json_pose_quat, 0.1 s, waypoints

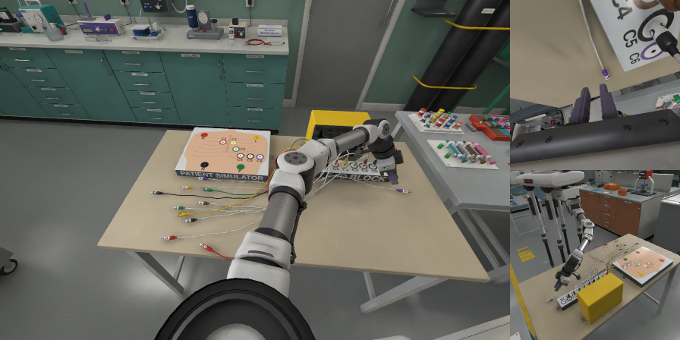R 610 -619 897, -37 -48 -79, 81 -58 -2, 17. Base. Camera 247 -18 1475, 66 -15 -74, -22 -98 0
{"arm": {"position": [0.610, -0.619, 0.897], "rotation": [0.138, 0.842, 0.434, -0.290], "gripper": 0.017}, "base": [0.000, 0.000, 0.000]}

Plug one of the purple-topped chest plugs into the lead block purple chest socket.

{"arm": {"position": [0.612, -0.632, 0.869], "rotation": [0.197, 0.781, 0.490, -0.334]}}
